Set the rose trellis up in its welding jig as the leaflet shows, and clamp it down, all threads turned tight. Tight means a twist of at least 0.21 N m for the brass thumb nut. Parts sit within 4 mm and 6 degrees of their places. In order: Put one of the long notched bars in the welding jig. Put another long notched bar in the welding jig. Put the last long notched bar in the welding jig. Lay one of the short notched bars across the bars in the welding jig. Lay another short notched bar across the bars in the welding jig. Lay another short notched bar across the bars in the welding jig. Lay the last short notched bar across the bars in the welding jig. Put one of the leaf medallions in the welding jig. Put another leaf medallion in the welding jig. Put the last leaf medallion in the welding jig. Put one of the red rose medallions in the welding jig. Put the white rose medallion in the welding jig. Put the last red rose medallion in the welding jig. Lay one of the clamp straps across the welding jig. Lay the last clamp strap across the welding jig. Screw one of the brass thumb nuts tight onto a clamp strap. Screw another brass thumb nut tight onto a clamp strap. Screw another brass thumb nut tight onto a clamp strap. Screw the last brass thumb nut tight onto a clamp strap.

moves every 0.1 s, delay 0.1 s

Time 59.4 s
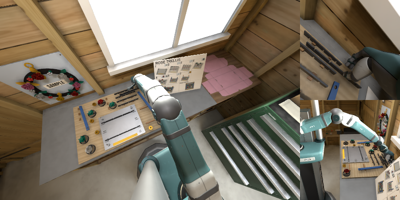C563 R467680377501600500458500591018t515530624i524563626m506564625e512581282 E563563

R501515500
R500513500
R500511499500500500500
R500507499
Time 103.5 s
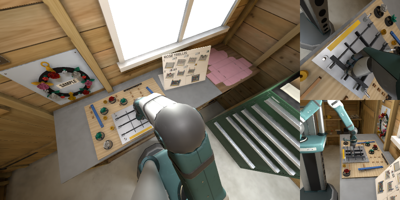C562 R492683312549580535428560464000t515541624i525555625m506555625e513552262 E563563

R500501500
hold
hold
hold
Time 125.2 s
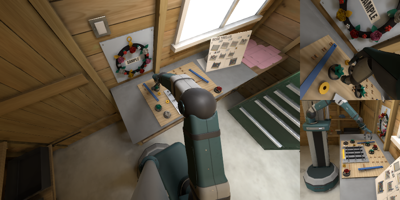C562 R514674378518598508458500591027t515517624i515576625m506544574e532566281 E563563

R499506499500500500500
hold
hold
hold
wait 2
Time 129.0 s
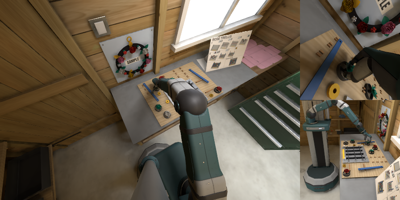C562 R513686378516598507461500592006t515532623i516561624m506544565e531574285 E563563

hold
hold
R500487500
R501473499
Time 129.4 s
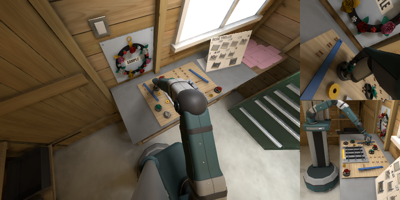C562 R513686378516598507461500592005t515532623i516560624m506545563e531574285 E563563

R508463496501502501500
R517464492501504501500
R532475488501508503500
R544488483502512504500
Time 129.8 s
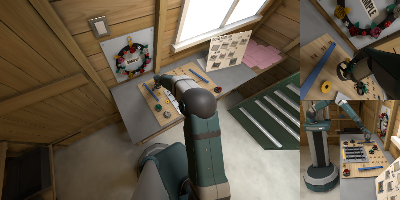C562 R516673377515599508463498593005t516532623i516560624m506545563e533565280 E563563

R551496480503514505500
R552499479503514504500
R553500479503514504500
R553500479503514504500
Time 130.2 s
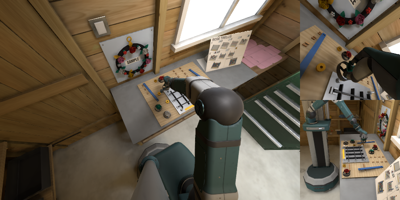C562 R535670369511599509481493598005t516532623i516560624m506545563e541557275 E563563

R551501480503514504500
R545505482503513503500
R530513488502508502500
R514519495
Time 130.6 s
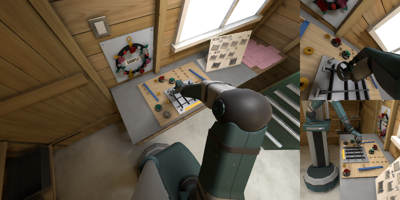C562 R554671362507599512501487599005t516532623i516560624m506545563e549553272 E563563

R504515499
R501506500
R501500499500500500500
hold
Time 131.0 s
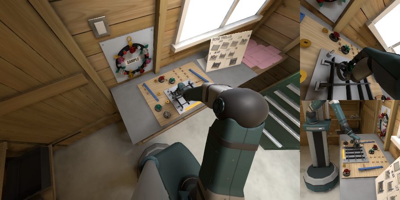C563 R558677360507599513504487599005t516532623i516560624m506545563e551556274 E563563

hold
hold
hold
R501502499503499499500
R502505498506498497500
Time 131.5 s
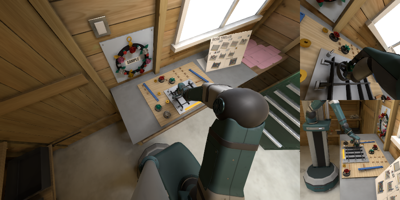C562 R558677360507599513504487599005t516532623i516560624m506545563e551556274 E563563

R501507498506499498500
R501506500
R502504499
R503502499
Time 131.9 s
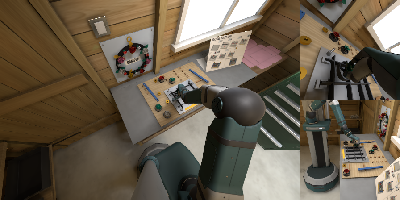C562 R558679360509598519502480598005t516532623i516560624m506545563e552558275 E563563

R502501499
R501502499
R500504500499498498500
R498507500499496496500
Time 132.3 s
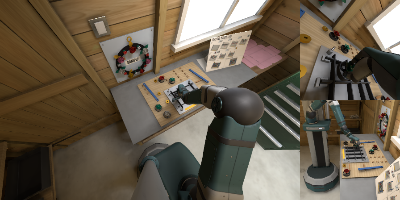C562 R559680360509598519503480598005t516532623i516560624m506545563e552558276 E563563

R497509501498493494500
R496509501498492492500
R497507501499493494500t501508498i501496499
R498507499499496496500
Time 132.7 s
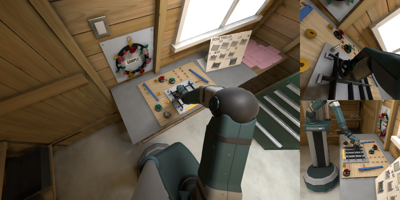C562 R559682360515597518493483598001t515534623i516557623m506545563e552560277 E563563

R499507499
R499507499500499499500i500495499
hold
hold
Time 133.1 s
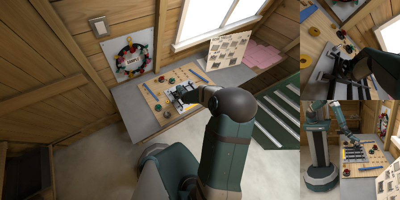C562 R559683361518597517489484598001t515536623i516558623m506545563e551560278 E563563

R498506500
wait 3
R499499499
R499492499
R498487500i501492498
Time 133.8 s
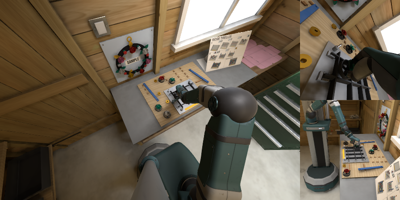C562 R559682360518597517488485598001t515536623i516559624m506545563e551560277 E563563

R498484500
R499488500
hold
hold
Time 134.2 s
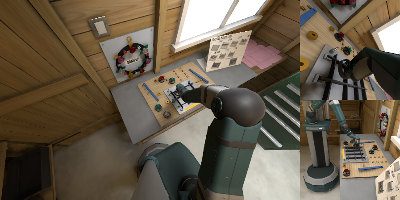C562 R558677360518597518488484598000t516536622i516557623m506545563e551557275 E563563

hold
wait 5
R502504501499502501500
R504509502498503502500
R504510502498503503500
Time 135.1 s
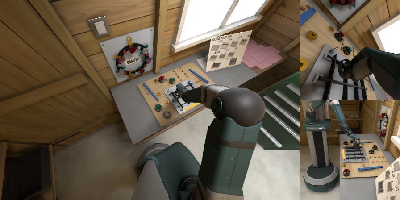C562 R559678360518597517490485598000t516536622i516557623m506545563e551557275 E563563

R503508501499502502500
R502506501500501501500
R501506500
R502505499
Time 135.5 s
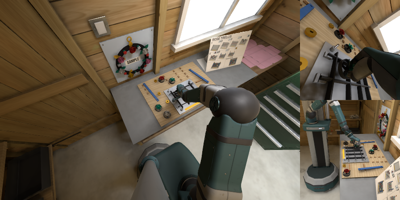C562 R560682361516598515493486599000t516536622i516557623m506545563e552560277 E563563

R503502499500501500500
R503501499
R502502499500500500500
R500504500499498498500
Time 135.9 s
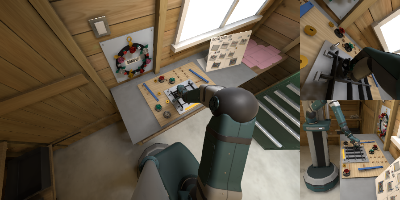C562 R560683361516598515493486599000t516536622i516557623m506545563e552561278 E563563

R499506501499495496500
R497508501499493494500
R497508501498491492500t501507498i501495499
R498507501498493494500
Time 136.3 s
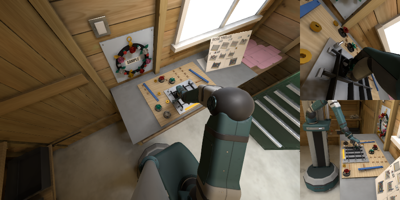C562 R560686361521597515485488598000t516536622i516556623m506545563e552562279 E563563

R498505500499496496500
R499505500
R499505500500499499500
hold
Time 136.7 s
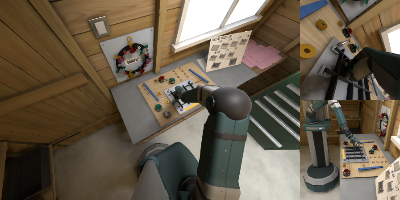C562 R560687361525596515479490597000t516537622i517557624m506545563e552563280 E563563

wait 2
R500504501t500503499i500497499
R500502501t500499500i500499500
R500500501t500498500i500502500
R500497500t500499500i500501500
R500495499t500498500i500503500
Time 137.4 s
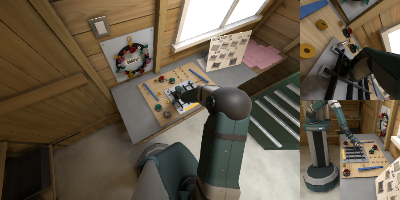C562 R560686361525596515478491597001t516536622i516559624m506545563e551563279 E563563

R500493500t500500501i500501500
R500494500t500485502i500515501m500500502
R500496500t499481502i499518501m500500504
R500497500t499479501i499519500m500498508
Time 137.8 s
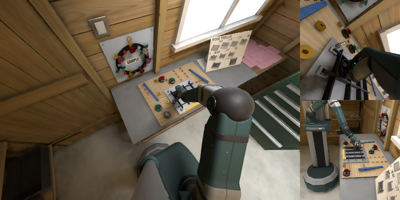C562 R560684361525596515479490597007t516532623i516563624m506545563e551562278 E563563

R500496499t499482500m500498508
R500488500t499484500i499510500m500499507
R499479502499502502500t499484500i499508501
R497477514499507507500i499502501
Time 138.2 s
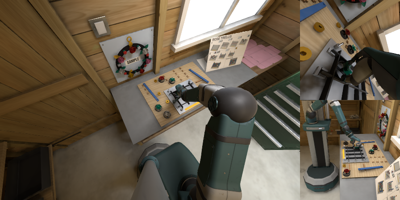C563 R560683361525596515479490597025t516520623i516576624m506543571e551560277 E563563

R495481530499513513500t500502501i500496501
R493490541499517518500t500509501i500494500
R492496546499520520500t500511501
R492499546499521520500
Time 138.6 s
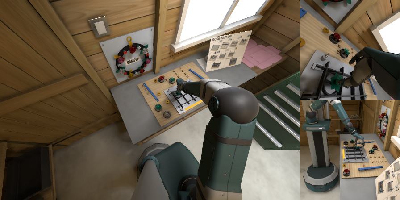C563 R557674371511599511496490599036t515510624i515579626m506543574e551560277 E563563

R492500546499521520500
R492500545500520519500
R493501540500519517500
R495506529500514512500
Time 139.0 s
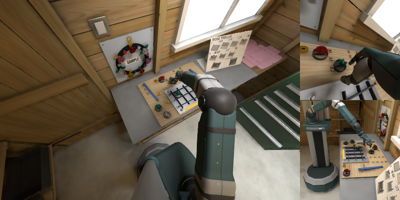C563 R553674390486599509528495596028t515517625i515577625m506543574e550573285 E563563

R498510517500508507500
R499508507
R500503502501501501500
hold
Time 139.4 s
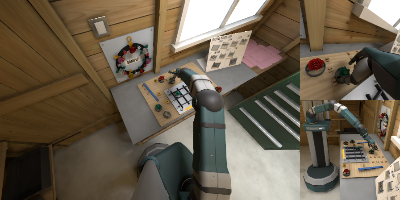C563 R551677399475596511541500591028t515517625i515577625m506543574e550582289 E563563

hold
hold
hold
hold
R500509500
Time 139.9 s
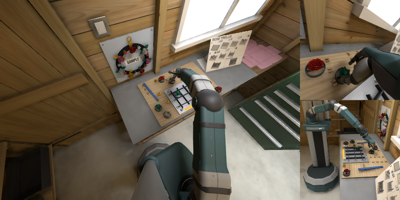C562 R551677399475596511541500591028t515517625i515577625m506543574e550582290 E563563

R500519500501501501500
R500523500
R500518500
R500510499
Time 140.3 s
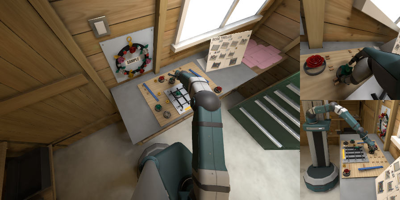C563 R551684399474596512542499591028t515517625i515577625m506543574e550586291 E563563

hold
R500501500
Rt500505500i500495500
hold
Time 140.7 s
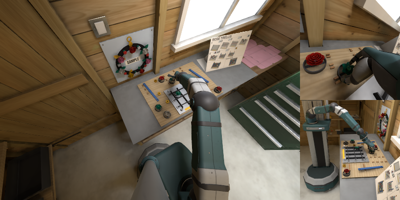C562 R551686399474596512542499591028t515517625i515577625m506543574e550588291 E563563

Rt500505499i500495500
Rt500500499i500495500
Ri500495500
Rt500499500i500495500
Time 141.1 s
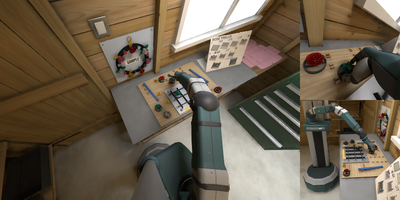C562 R551686399474596513542499591021t515521624i515571625m506543574e550588292 E563563

Rt500499500i500495500
Ri500495500
Rt500501500i500498499
Rt501506499i501495498m500500499
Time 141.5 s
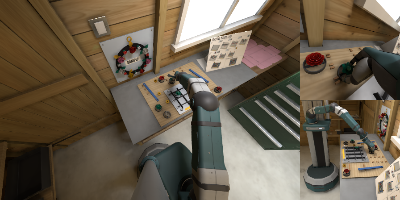C563 R551686399474596513542499591020t515520624i515567626m506543574e550588291 E563563

Rt501509499i502492498m500500497
Rt501507499i501494499
Rt500503500i500498500m500500497
Rt500503500i500498500m500500497
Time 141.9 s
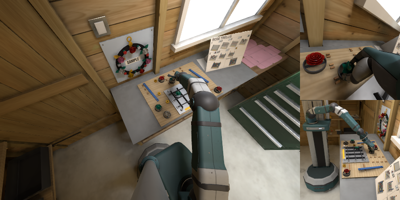C563 R551686399474596512542499591012t516525623i516562624m507543571e550588291 E563563

Ri500497500m500500497
Rt500504499i500496499m500500497
Rt500505499i500495499m500500497
Rm500500497
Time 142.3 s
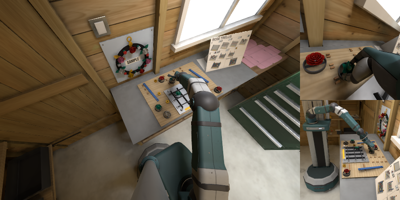C562 R551686399474596512542499591012t515525624i516562625m507543568e550588291 E563563

Rm500501498
Rm500501498
Rm500501499
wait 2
R501487499m500500501
R504476497
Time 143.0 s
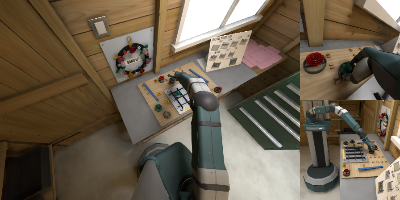C562 R551686399474596513542499591013t515525624i515561625m507545565e550588291 E563563

R514474490501501499500
R526481482501501497500
R536489476501501496500t501507499i501494499m500500499
R540495473501501495500t501508499i501493498m500500498
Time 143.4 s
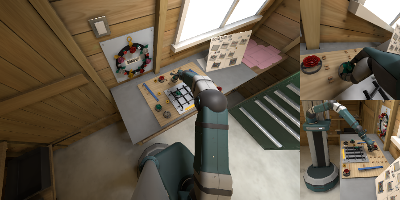C563 R557677396476596514543497590013t515525624i515562625m507545565e553579288 E563563

R542499471502502495500t501509499i502492498
R542500472502502495500t501510498i502491497
R540500473501502495500t501511497i502490497
R537500475500502495500i501490497
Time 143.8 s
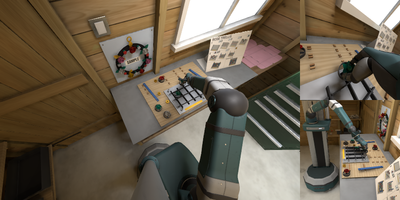C562 R573676384484597517545492589011t515526624i516561625m507545563e559570283 E563563

R531500479500501496500t501511498i501491498m500501499
R524500484500501497500
R513499492
R506499497500500499500
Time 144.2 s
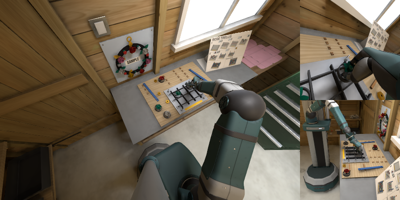C562 R586676376490598518546488588007t516530623i517558624m507545563e564567279 E563563

R501500499
hold
hold
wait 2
R499502501499495496500
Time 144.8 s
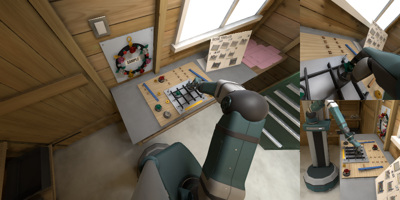C562 R587676375491598518546488588007t516530623i517559625m507545562e565566279 E563563

R498504502497490492500
R498504503497489491500
R499503503497491492500
R499504501
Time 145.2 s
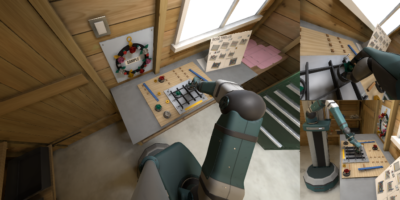C563 R587678376498599514535487593007t516530623i517559625m507545562e564567280 E563563

R499505500500498498500
R498504501
R497502501500499500500
R498501500
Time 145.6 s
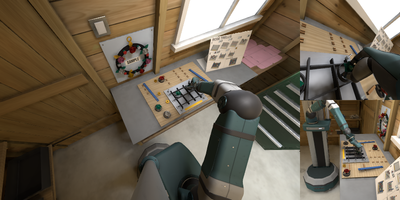C562 R587680376501599513530487594007t516530624i517559625m507545562e564569281 E563563

R499502500
R501504499501502502500
R502506499501505504500
R503508499502508507500
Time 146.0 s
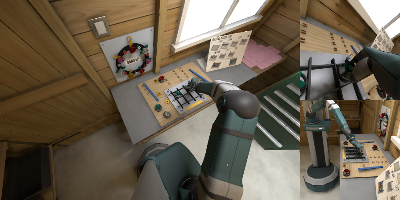C562 R586681376500599513531487594007t516530623i517559625m507545562e564570281 E563563

R503508499503509507500t502508498i501490497
R503507499503507506500
R502505499502505504500
R501502499
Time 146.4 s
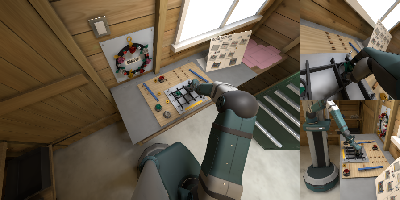C563 R587684376493598517542487590007t516530623i517559625m507545562e565572282 E563563

hold
hold
hold
R500500500
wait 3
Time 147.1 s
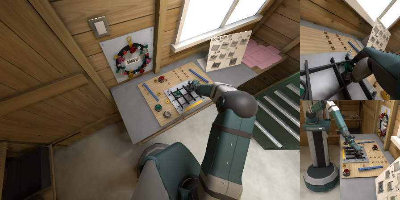C562 R587685376492598518544487589007t517530623i517558624m507545562e565572282 E563563

R500498500t500504499i500495498
R500496500t499500500i500499500
R500495500t500498500i500502500
R500494499t500499500
R500494499t500498500i500503500
